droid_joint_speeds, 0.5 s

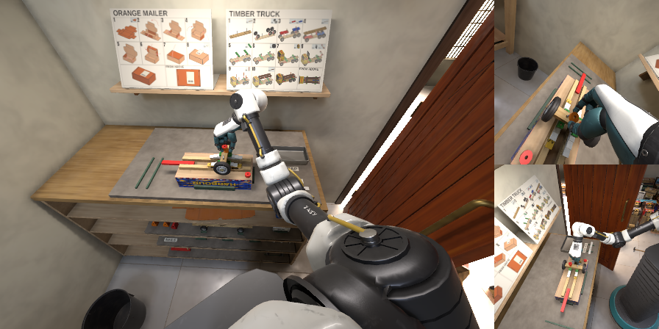R joints 42 19 89 50 -105 -40, 558 -263 220, 0 0 -100, 58 82 0, 9, tips 15 30 125, 16 63 125, 6 44 67, -10 42 60, -22 41 54. Torso joints 445. Base. Head -33 46. Camera 62 -47 689, 59 -37 -72, -54 -84 0

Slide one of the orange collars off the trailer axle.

[-0.44, 0.50, 0.40, 0.50, 0.22, 0.14, 1.00, 0.000, 0.004, -0.001, -0.001, -0.004, -0.001, 0.000, 0.001, -0.003, -0.002, 0.002, -0.003, -0.002, 0.002, -0.005, 0.000, 0.000, 0.000, 0.000, 0.00, 0.00]
